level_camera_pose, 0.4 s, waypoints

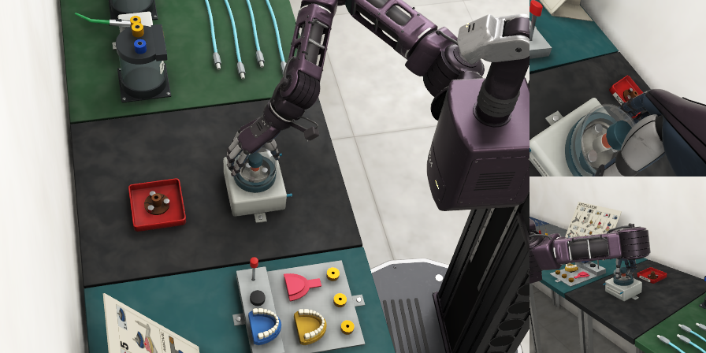R 30 1467 1105, 1 100 0, -92 1 -40, 81, tips 12 -8 104, 18 89 104, 4 86 106, -11 82 102, -23 82 89. Base. Camera 1566, 3 81 59, 100 -3 0
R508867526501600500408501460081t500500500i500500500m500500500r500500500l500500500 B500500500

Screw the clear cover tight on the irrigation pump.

R508868526500600500410500543068t502534501i499479504m500488500r501497501
